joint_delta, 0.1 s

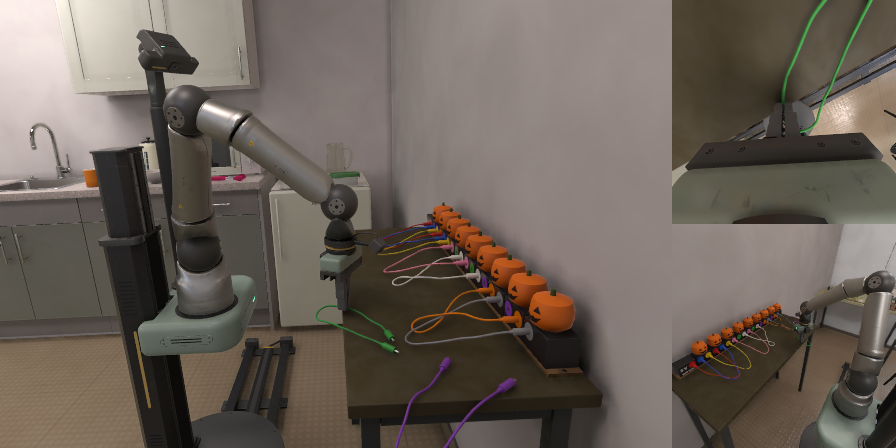R joints 74 21 53 117 -22 52 18, 409 -209 20, 0 0 -100, -46 -89 0, 2. Torso joints 363. Base. Camera 402 -1018 418, 0 97 -26, 100 -1 -5

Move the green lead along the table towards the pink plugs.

R430492482502519495621498 B500500500
